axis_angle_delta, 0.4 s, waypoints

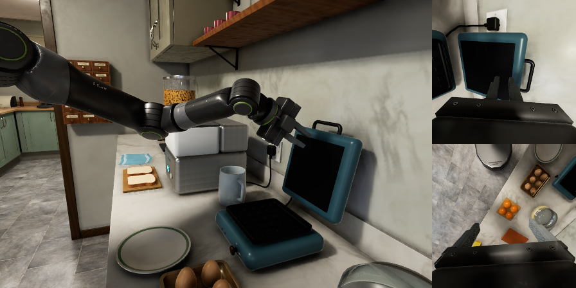R 616 95 481, 0 0 -100, 0 100 0, 110. L 585 687 275, 52 68 -52, 35 39 85, 20. Camera 708 31 405, -50 84 -23, 86 51 2

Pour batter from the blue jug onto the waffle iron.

right position: -0.1 -0.1 0.0; rotation: 0.49 -0.80 -0.35 0.1
left position: -6.1 -2.9 -1.2; rotation: 0.03 0.96 -0.28 15.8; gripper: 6.0
